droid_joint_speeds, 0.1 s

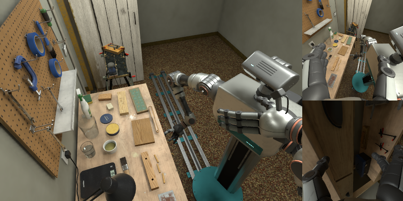R joints -13 66 -75 117 117 75 128, 233 -432 40, 86 -17 -49, -48 10 -87, 109, tips 0 -69 142, 23 99 132, 0 57 147, -23 98 133. L joints 97 25 -29 94 -56 88 -95, 351 56 879, -15 -89 -43, -99 16 3, 126, tips 0 76 145, 23 -74 147, 0 -74 147, -23 -74 147. Torso joints 811. Base. Camera 786 222 1318, -38 -59 -71, -81 58 -4

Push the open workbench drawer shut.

[-0.20, -0.01, -0.09, 0.14, -0.09, 0.15, -0.05, 0.01, 0.000, 0.013, 0.008, 0.000, 0.000, 0.000, 0.000, 0.000, 0.000, 0.000, 0.000, 0.000, 0.01, -0.01, -0.01, 0.00, -0.01, -0.01, 0.01, 0.00, 0.000, 0.000, 0.000, 0.000, 0.000, 0.000, 0.000, 0.000, 0.000, 0.000, 0.000, 0.000, -0.002, 0.000, 0.000, 0.00]
